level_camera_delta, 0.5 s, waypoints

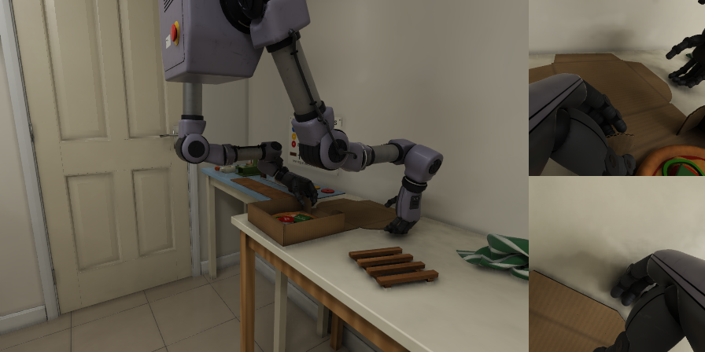R 417 322 885, -29 57 77, 20 82 -53, 60, tips 15 9 124, 24 84 125, 5 84 126, -14 85 122, -36 85 110. L 165 321 1024, 23 70 -67, -94 0 -33, 26, tips 15 -27 125, 22 -68 126, 5 -68 125, -13 -67 122, -33 -70 110. Base. Camera 370, 0 22 98, 100 -2 0

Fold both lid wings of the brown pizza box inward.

R500500500500500500499t500500500i500500500m500501500r500500500l500500500 L500503500500500500487t501487496i499510498m500506499r501507500l502508500 B500500500
